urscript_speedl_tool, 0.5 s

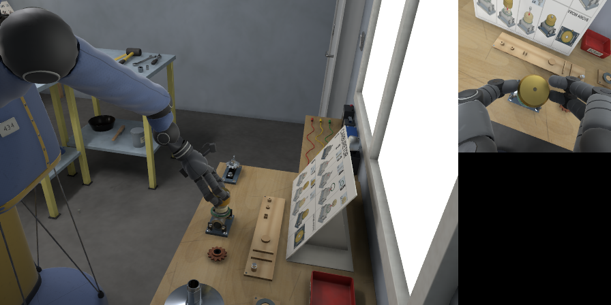R 0 685 936, 64 76 -6, 8 -15 -99, 52, tips 0 -40 163, 15 33 160, -15 36 161. Base. Camera 810, 1 50 87, 100 -2 0

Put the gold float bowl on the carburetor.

speedl(in_tool([-0.034, -0.008, 0.042, -0.02, -0.01, -0.02]), a=5)
rq_move(175)
set_thumb([0.000, 0.000, 0.000])
set_index([0.000, 0.000, 0.000])
set_middle([0.000, 0.000, 0.000])
set_base([0.000, 0.000, 0.000])
